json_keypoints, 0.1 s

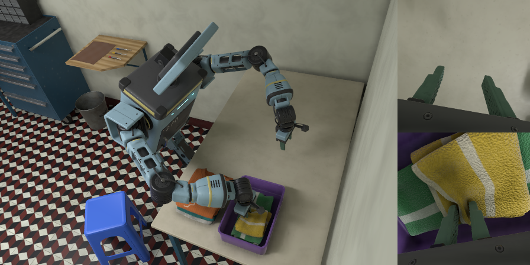R 596 -179 830, -1 12 -99, 6 -99 -12, 18. L 591 199 918, -1 15 -99, 3 -99 -15, 60. Base. Camera 1018 -822 2118, -49 51 -70, 80 59 -13
{"right": {"points": [597.5, -193.0, 948.6, 595.2, -159.6, 831.8, 597.6, -197.6, 827.2]}, "left": {"points": [591.8, 181.4, 1036.4, 592.0, 160.1, 911.8, 589.6, 238.7, 923.8]}, "base": [0.0, 0.0, 0.000]}

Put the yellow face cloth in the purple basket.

{"right": {"points": [597.5, -193.2, 948.4, 594.9, -156.3, 832.3, 597.6, -198.1, 826.7]}}
